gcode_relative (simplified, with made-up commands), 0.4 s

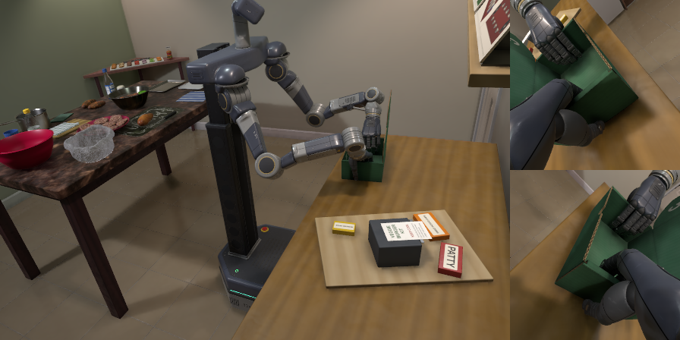R 523 -106 21, 5 2 -100, -2 100 2, 22, tips 15 28 124, 21 65 125, 4 65 125, -12 66 122, -27 68 109. L 521 117 20, 5 -3 -100, -3 100 -4, 5, tips 16 -43 123, 20 -63 125, 3 -62 124, -12 -62 121, -28 -63 109. Base. Camera 766 -1333 752, -43 76 -48, 89 43 -11

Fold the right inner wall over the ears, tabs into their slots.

T1 G91 G1 X1.2 Y-2.1 Z-1.0 A0.0 B0.0 C0.0 S21.6
T2 G91 G1 X1.2 Y-2.1 Z-0.5 A0.0 B0.0 C0.0 S0.0
M100 (base) 40.4 -73.1 5.4
